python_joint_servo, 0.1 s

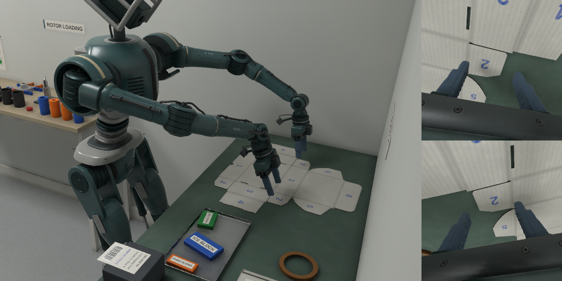R joints 78 -10 -108 48 72 -58 70, 578 91 857, 36 6 -93, 1 100 7, 70. L joints 83 42 -114 49 110 -55 0, 597 409 852, 17 -6 -98, 5 100 -6, 70. Torso joints 444. Base. Camera 861 -1067 1592, -38 82 -44, 90 43 3
right.servo_j([1.363, -0.174, -1.885, 0.845, 1.255, -1.008, 1.224])
right.gripper.move(0.070)
left.servo_j([1.444, 0.737, -1.997, 0.855, 1.912, -0.956, -0.001])
left.gripper.move(0.070)
torso.move(0.444)
base.move(0.000, 0.000, 0.000)

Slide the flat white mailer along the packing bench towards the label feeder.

right.servo_j([1.324, -0.182, -1.893, 0.808, 1.237, -0.980, 1.215])
left.servo_j([1.403, 0.720, -1.985, 0.827, 1.912, -0.930, -0.010])
